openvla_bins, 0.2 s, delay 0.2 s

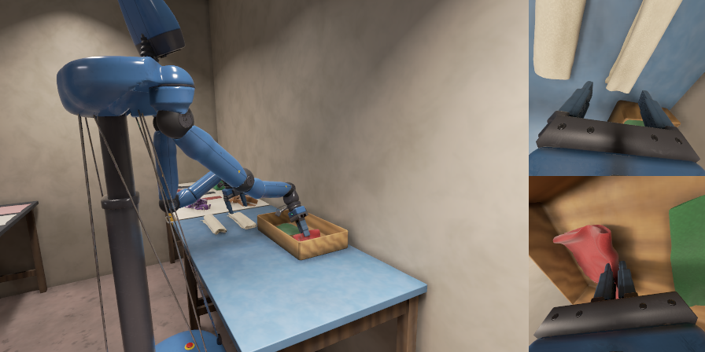R 190 268 1365, 35 90 -24, -31 36 88, 11. L -140 169 1576, 28 92 26, 76 -38 53, 82. Base. Camera 541, -4 -98 -17

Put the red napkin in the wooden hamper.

124 128 132 125 129 125 22 128 128 128 128 128 128 222 128 128 128
